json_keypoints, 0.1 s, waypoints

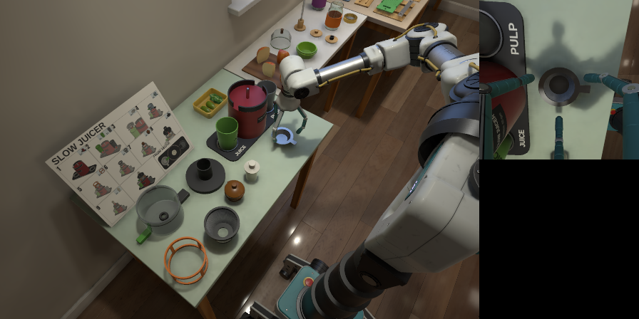R 488 -338 53, 0 0 -100, -91 42 0, 101, tips 0 -56 200, 49 28 200, -49 28 200. Base. Camera 105 367 990, 37 -43 -82, -76 -65 0
{"arm": {"points": [488.3, -337.6, 173.2, 542.9, -363.4, 53.2, 433.4, -312.9, 53.2], "thumb": [0.0, -56.5, 199.5], "index": [49.3, 28.5, 199.9], "middle": [-49.1, 28.3, 199.7]}, "base": [0.0, 0.0, 0.000]}

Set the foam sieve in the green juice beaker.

{"arm": {"points": [488.1, -337.7, 152.2, 542.9, -363.8, 32.4, 433.9, -312.2, 32.0], "thumb": [0.0, -56.5, 200.2], "index": [49.4, 28.6, 199.9], "middle": [-49.7, 28.3, 199.6]}, "base": [0.0, 0.5, 0.000]}
